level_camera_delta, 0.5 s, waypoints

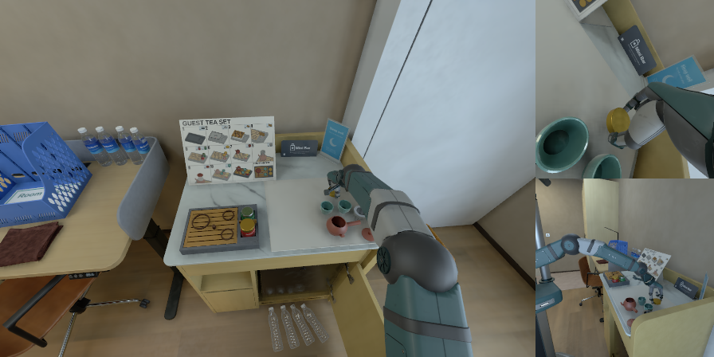R 287 645 577, 21 98 4, -15 -1 99, 29, tips 15 16 124, 15 77 125, 6 44 67. Base. Head 60 45. Camera 695, 0 70 71, 100 0 0

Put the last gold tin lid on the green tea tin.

R382470461499481500485t501514498i501486498m500501496 B500500500 E499500
